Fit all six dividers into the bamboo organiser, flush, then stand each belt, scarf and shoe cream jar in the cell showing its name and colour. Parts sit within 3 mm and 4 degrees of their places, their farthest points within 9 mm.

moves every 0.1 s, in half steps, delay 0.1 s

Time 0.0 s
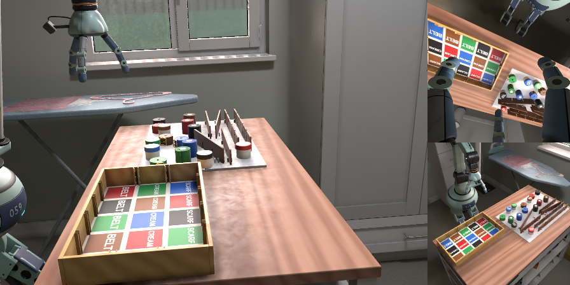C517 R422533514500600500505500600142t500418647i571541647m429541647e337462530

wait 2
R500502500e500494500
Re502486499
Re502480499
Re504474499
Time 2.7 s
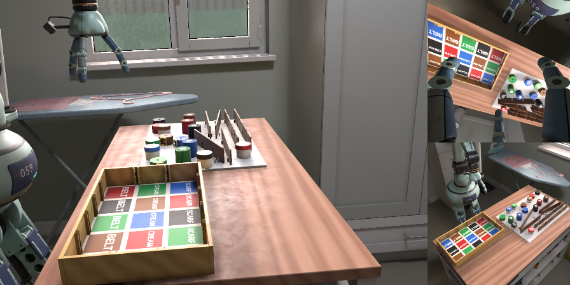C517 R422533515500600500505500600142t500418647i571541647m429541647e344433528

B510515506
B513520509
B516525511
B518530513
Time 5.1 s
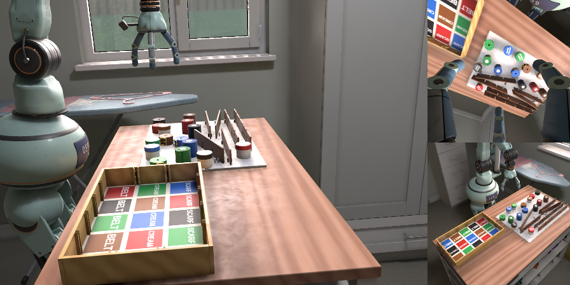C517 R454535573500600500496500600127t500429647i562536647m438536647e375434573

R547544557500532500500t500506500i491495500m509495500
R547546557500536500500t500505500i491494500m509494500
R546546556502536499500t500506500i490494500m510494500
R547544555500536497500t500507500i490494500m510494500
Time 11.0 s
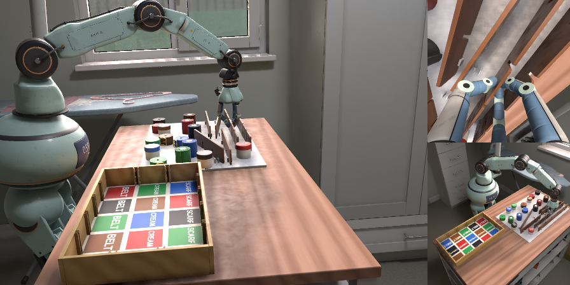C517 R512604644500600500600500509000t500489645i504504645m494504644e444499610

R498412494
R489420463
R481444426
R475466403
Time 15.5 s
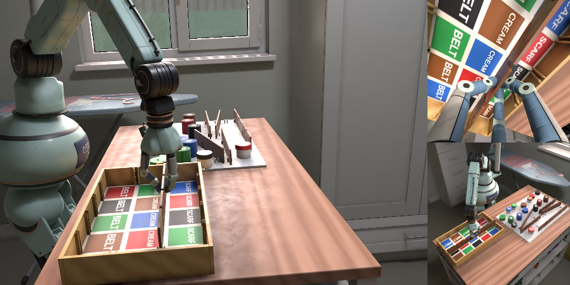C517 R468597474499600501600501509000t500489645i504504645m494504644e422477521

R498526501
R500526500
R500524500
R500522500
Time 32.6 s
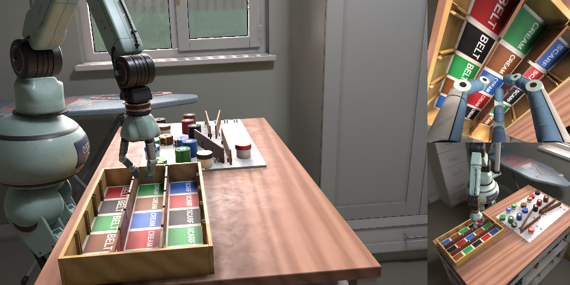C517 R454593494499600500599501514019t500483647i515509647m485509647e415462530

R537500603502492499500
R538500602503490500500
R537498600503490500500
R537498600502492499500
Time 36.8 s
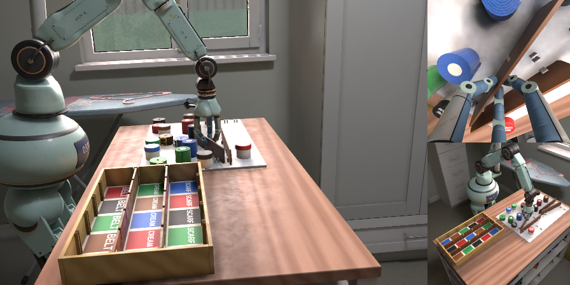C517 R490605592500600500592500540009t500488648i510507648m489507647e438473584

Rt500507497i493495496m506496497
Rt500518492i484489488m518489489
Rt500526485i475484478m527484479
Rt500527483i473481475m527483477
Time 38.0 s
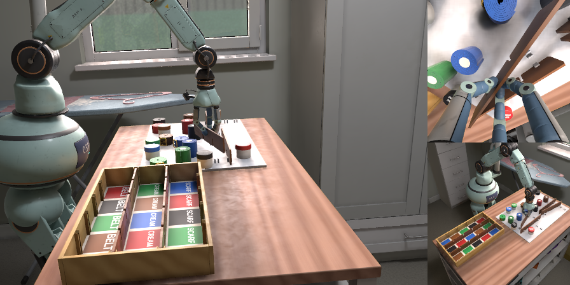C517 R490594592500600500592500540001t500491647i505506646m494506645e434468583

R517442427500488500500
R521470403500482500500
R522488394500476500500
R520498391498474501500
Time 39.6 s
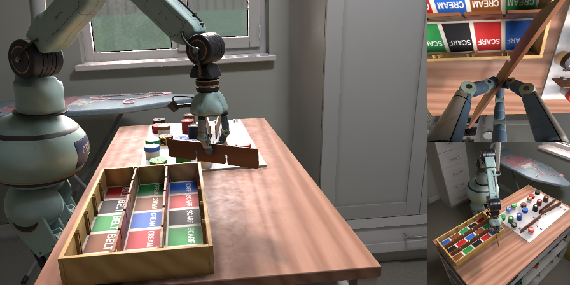C517 R494583503500600500543500590001t500491647i505506646m494506645e431472540

R467500394500474500500
R461500397499474498500
R456498397497474500500
R449498401498472501500
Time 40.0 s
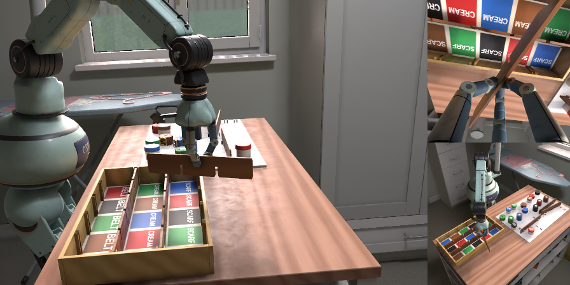C517 R486583480501600501525499597001t500491647i505506646m494506645e428476528

R445500403500472500500
R442500406500474500500
R438500406497476500500
R436500413497476500500
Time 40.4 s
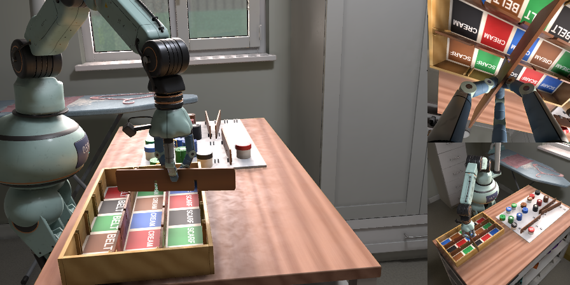C517 R474583459500600501505499600001t500491647i505506646m494506645e422480517

R437502422500478500500
R448510436500486500500
R461516452
R476518473498498501500
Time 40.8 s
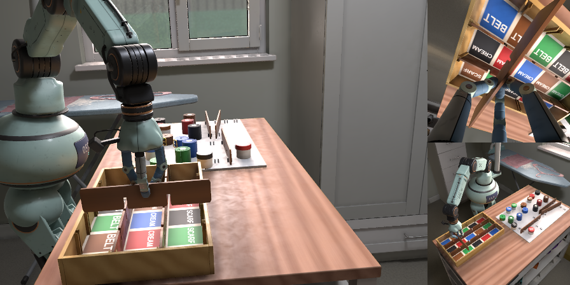C517 R461584443501600501491499600001t500491647i505506646m494506645e416484508

R489518489
R496512495
R499506498
hold
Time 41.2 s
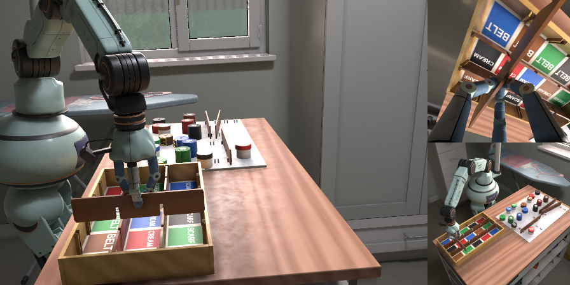C517 R459588441500600501491499600001t500491647i505506646m494506645e414487505

R500500500
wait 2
R500504500497500500500
R500510500496500498500
R500526500496500498500
R498540501496500498500
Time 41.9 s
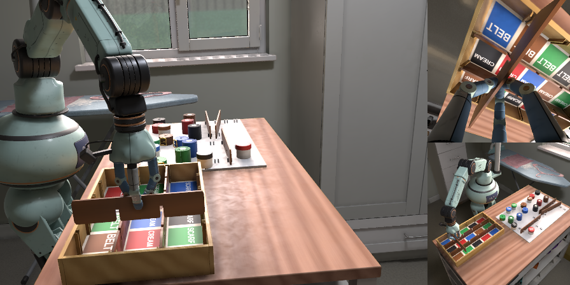C517 R459589440501600499491501600001t500491647i505506646m494506645e415487505

R500546500497500500500
R500546500
R500540500i473481475
R498532501
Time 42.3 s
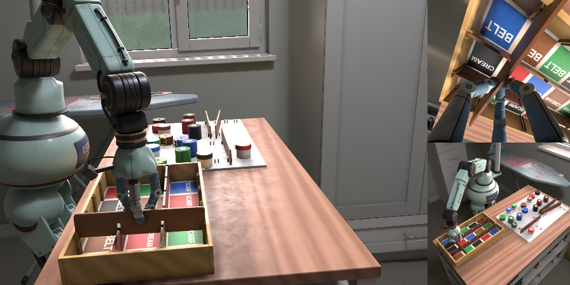C517 R459598440501600497491503600001t500491646i505506646m494506645e416491504

R500526500
R500526500
R500524500
R500522500
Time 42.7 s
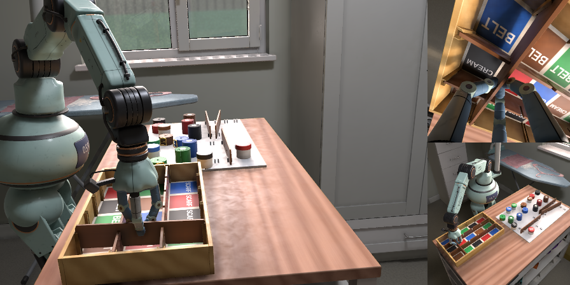C517 R459604440501600497491503600001t500491646i505506646m494506645e417495503

R500522500
R500518500
R500510500
R500504500
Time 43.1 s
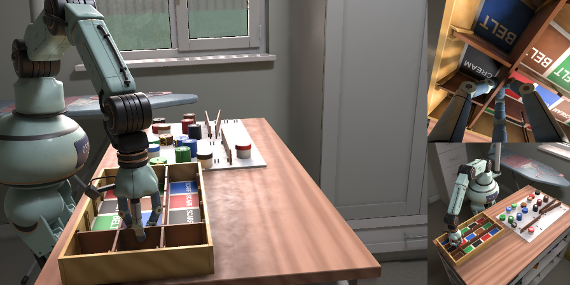C517 R459607440501600497491504600000t500491646i505506646m495506645e417496502

R500502500
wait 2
Rt500513493i485490489m514490490
Rt500501500i499500500m501500500
Rt500498500i502501500m498501500
Rt500496500i503502500m497502500
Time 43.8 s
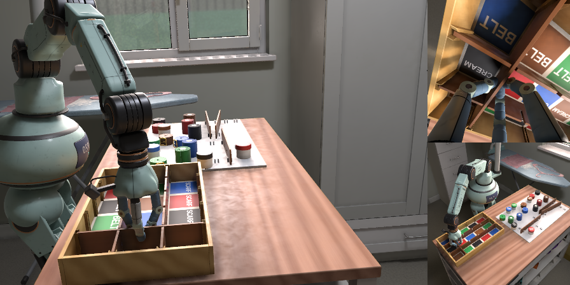C517 R459606440501600497491503600002t500490647i505507646m494507645e417496502

Rt500494499i507502499m495501500
Rt500494499i507501500m495501501
Rt500496500i506501500m495500501
Ri504500501m496500501
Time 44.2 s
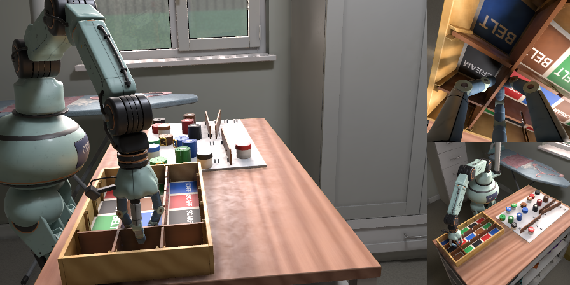C517 R459607440501600497491503600013t500484646i511509646m490508645e417496502

hold
hold
R500482500i501500500m498501500
R502462503
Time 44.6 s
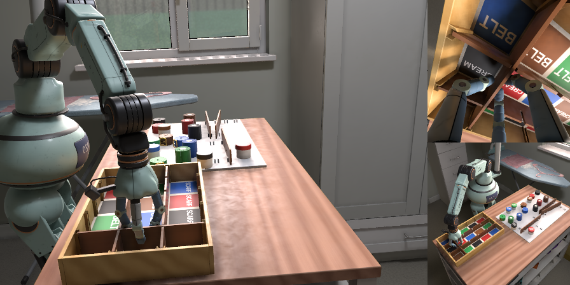C517 R459607441501600497491503600018t500482647i515509647m486508646e417496502

R505444519500502500500
R507434542500504500500
R512452571500510500500
R516478593501516502500
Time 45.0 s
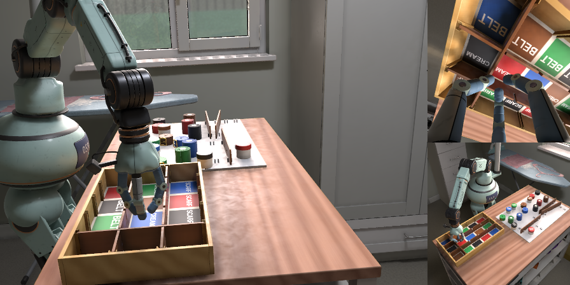C517 R460594447502600496493504600019t500482647i515509647m485509646e416486507

R519492607501520502500
R519496609503524500500
R519498609503526500500
R519500607503526500500
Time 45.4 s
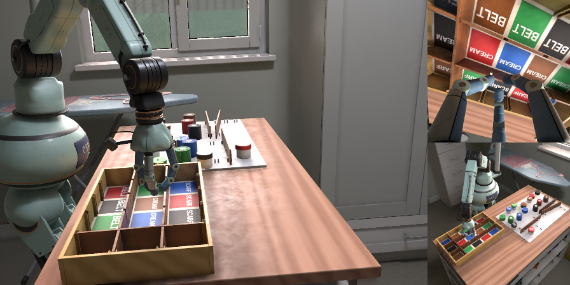C517 R464592470501600497510503599019t500482647i515509647m485509646e419474519

R519500607501526502500
R519500607501526502500
R519500607502526499500
R519498607502526499500
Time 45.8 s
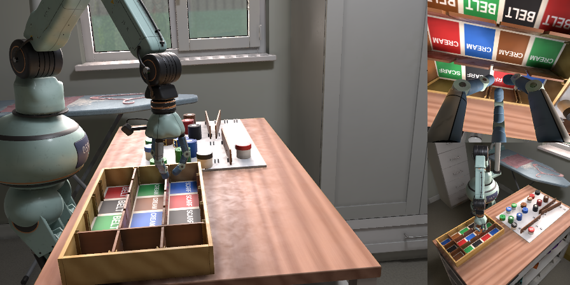C517 R468592493499600497529503596019t500482647i515509647m485509646e422467531

R519498607503526500500
R520500608503526500500
R519500607503526500500
R519500607502526499500
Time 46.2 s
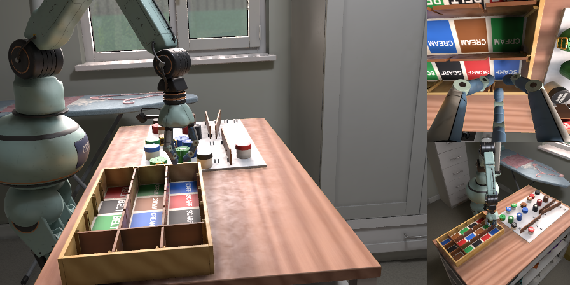C517 R472592517499600498548503588019t500482647i515509647m485509646e424462543

R519500607502526499500
R520498608503526500500
R519500607503524500500
R520500608502526499500
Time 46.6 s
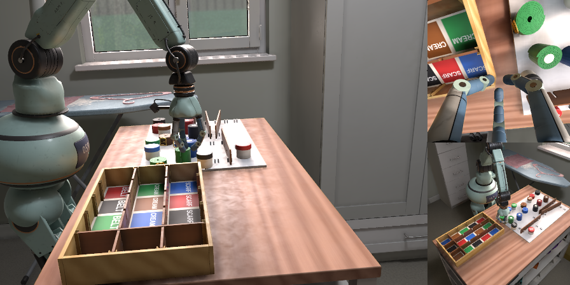C517 R477592540499600498564502577019t500482647i515509647m485509646e426460555

R520500608500526500500
R519498607503526500500
R519500607503526500500
R519500607502526499500
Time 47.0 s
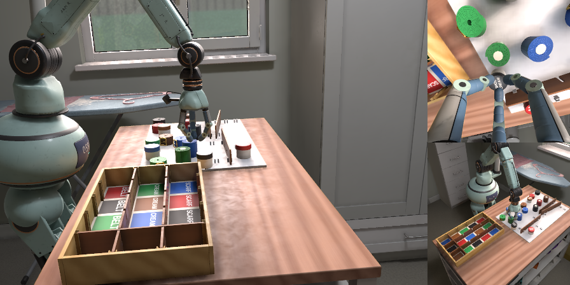C517 R481592564499600499578502563019t500482647i515509647m485509646e428460567

R517500608502526499500
R517500608502526499500
R519500607502526499500
R520498608502526499500
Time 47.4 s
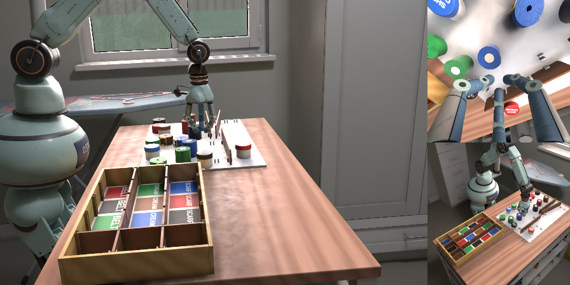C517 R485592587499600499588502547019t500482647i515509647m485509646e430462579

R520500608503526500500
R519500607503526500500
R519500607502526499500
R519500609502526499500
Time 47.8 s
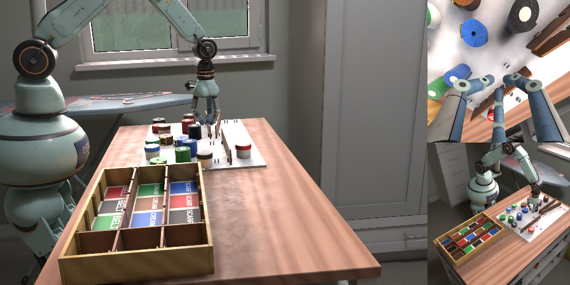C517 R490592611499600499596501528019t500482647i515509647m485509646e432467591

R519500607502526499500
R519500607502526499500
R519500607502526499500
R519500607502524499500
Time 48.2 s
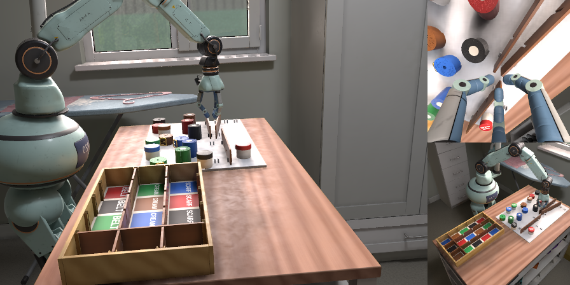C517 R494592635499600500600501509019t500482647i515509647m485509646e433474603

R518502602502520499500
R516506596502516499500
R514510580502510499500
R512516559500506500500
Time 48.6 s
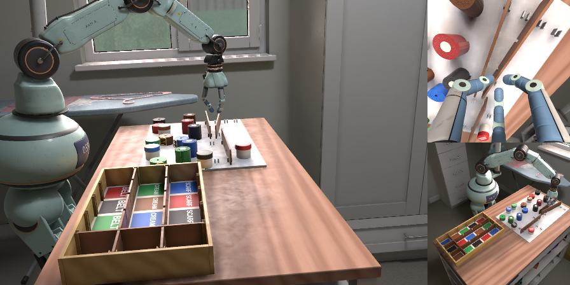C517 R498592656499600500600501495019t500482647i515509647m485509646e435485614

R507518535
R503518518502500499500
R502512509
hold
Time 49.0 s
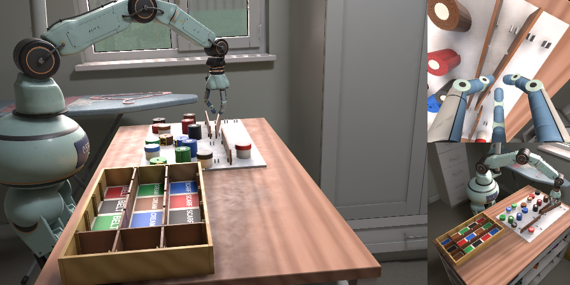C517 R499596663499600500600501493019t500482647i515509647m485509646e436493619

R500502500
hold
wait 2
R500508500
R500518500
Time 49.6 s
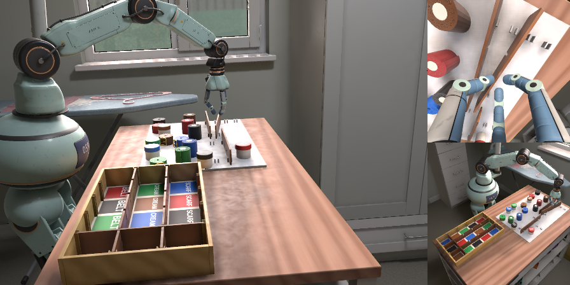C517 R499597664500600500600501493019t500482647i515509647m485509646e436493619

R502530499
R502538499
R500534500
R500522500
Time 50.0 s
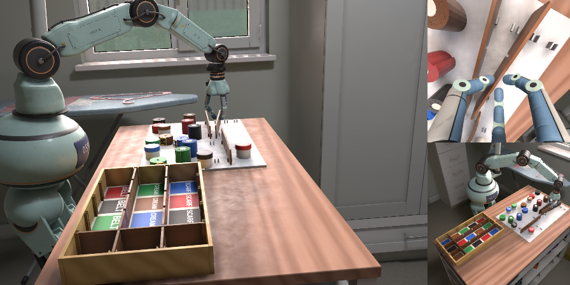C517 R499603663499600500600501493019t500482647i515509647m485509646e437497620

R500512500
hold
hold
hold
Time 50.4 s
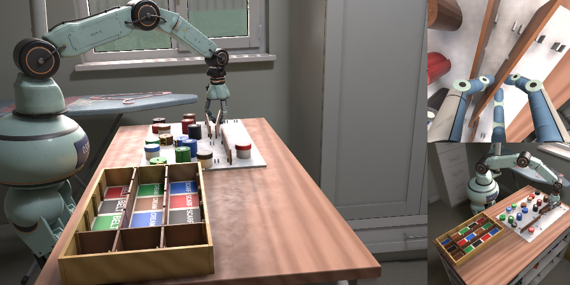C517 R499606663500600500600500493019t500482647i515509647m485509646e438499620

Rt500505500i496498500m503498500
hold
Rt500505500i496498500m503498500
Rt500505500i496497500m504498500
Rt500505500i496497500m503498500
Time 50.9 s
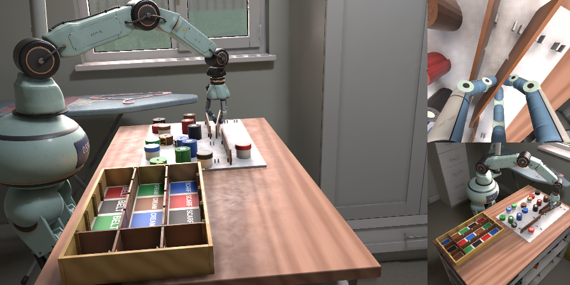C517 R499606663500600500600500493012t500487647i512507647m487508646e438499620

Rt500500499i500499500m504498501
Rt500499499i500500499m504497500
Rm505496500
Rm506496499
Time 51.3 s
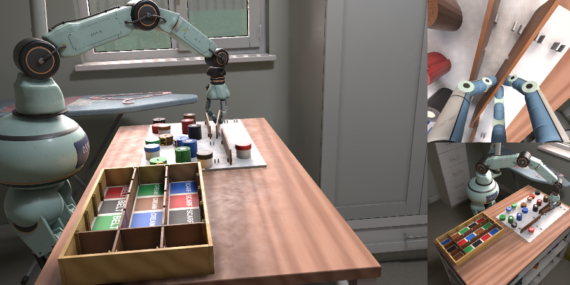C517 R499606663500600500600500493009t500487647i511507647m490506647e438499620

Ri499499500m502498499
Rt500511495i488493493m512492492
Rt500520489i477487484m522487482
Rt500526483i472483476m528483474
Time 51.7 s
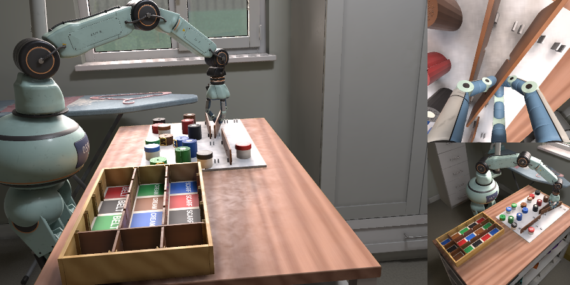C517 R499606663500600500600500493003t500488646i507505645m494504646e438499620

Rt500524484i476484479
Ri475484479m526482477
Rt500523485
hold
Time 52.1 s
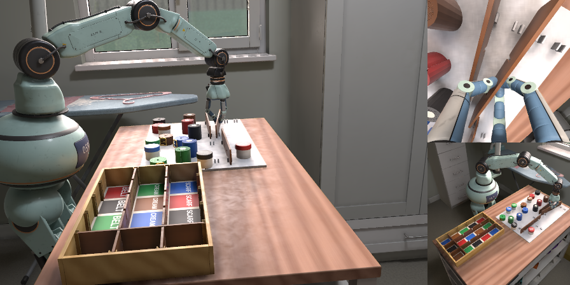C517 R499606663500600500600500493000t500489645i506505644m495504645e438499620

hold
R500482500
R500460500
R500432500
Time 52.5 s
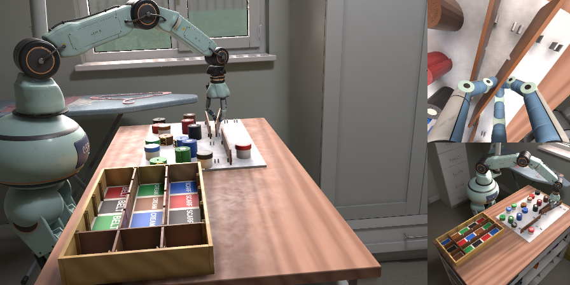C517 R499603663500600500600500493000t500489645i506505644m495504645e438498620

R499414496
R492420466500504500500
R485440431500508500500
R482466408498514501500
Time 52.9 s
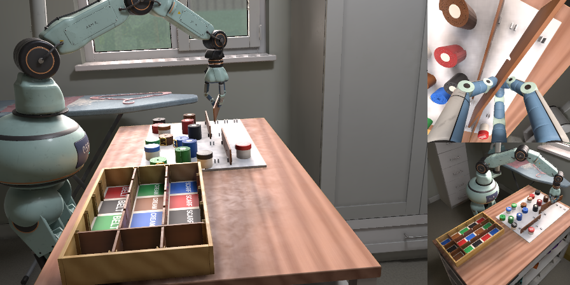C517 R498587659500600501600500491000t500489645i506505644m495504645e434486617

R479486395498520501500
R478496393498522501500m525481477
R478498393500522500500
R478498393500522500500
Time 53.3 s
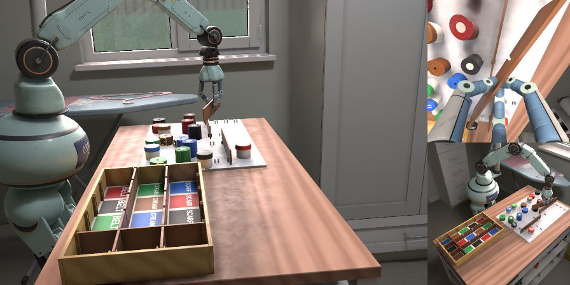C517 R494584636500600500597500477000t500489645i506505644m495504645e431472605

R478498393498524501500
R478498393498524501500
R478500393498522501500
R478500393498522501500
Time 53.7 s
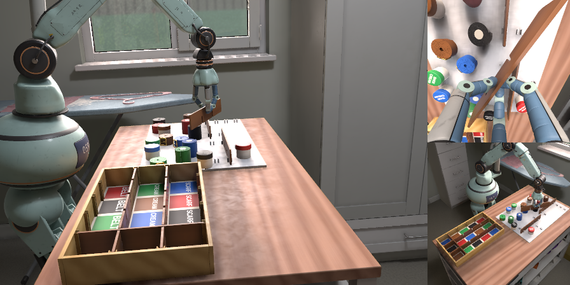C517 R489583613500600501592500460000t500489645i506505644m495504645e428463593

R478498393498524501500
R479498395500524500500
R477500394500522500500
R478500393498522501500
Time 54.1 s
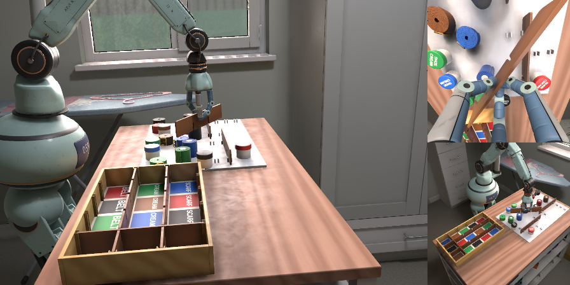C517 R484583589500600501583500445000t500489645i506505644m495504645e425458582

R478498393498524501500
R479498395498524501500t501524485m524480477
R478500393498522501500
R478500393498522501500
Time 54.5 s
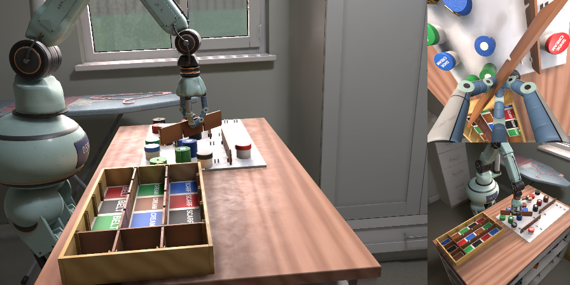C517 R479583566500600501572501431000t500489646i505505644m495504645e422455571

R479498395499522498500
R478498396499522498500
R477498394498524501500
R479500395498524501500
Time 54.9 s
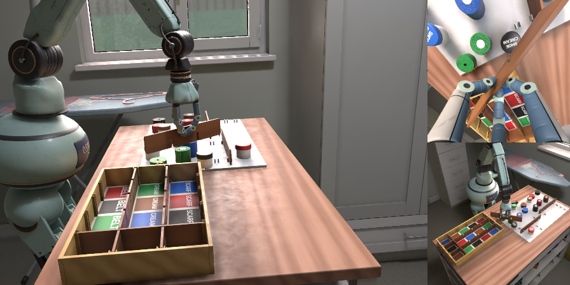C517 R474583543500600501559501420000t500489646i505505644m495504645e420454560

R479500395498522501500
R478500393498522501500
R478500393498522501500
R477500392497524500500
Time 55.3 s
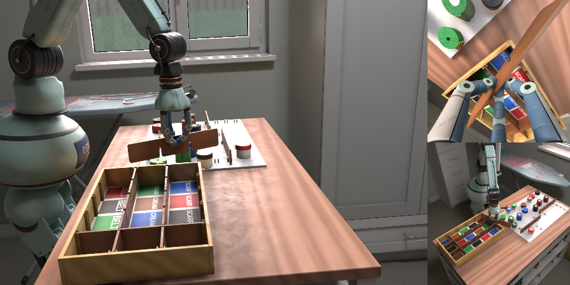C517 R469583519500600501544501410000t500489646i505505644m495504645e418455549

R478498396499524498500
R479498395500522500500
R478500393498522501500
R478500393498524501500t501524485m523480478
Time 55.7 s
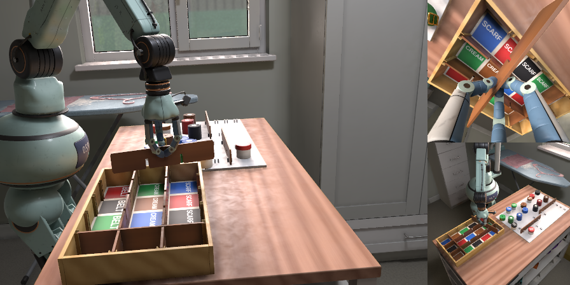C517 R464583496500600501528501404000t500489646i505505644m495504645e416459537

R478500396498522501500
R480502399497518500500
R481504406499516498500t501524484
R483510422500510500500
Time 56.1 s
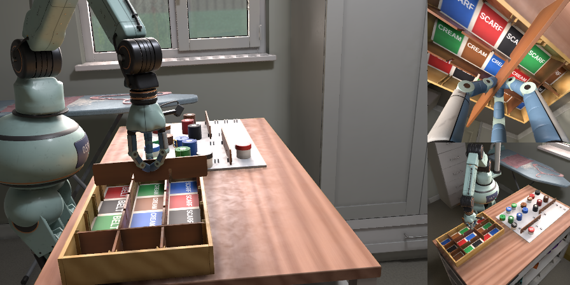C517 R459583473500600501513501401000t500489646i505504644m495504646e415465525

R488516441498504501500
R493518465497502500500
R497516482
R500512493
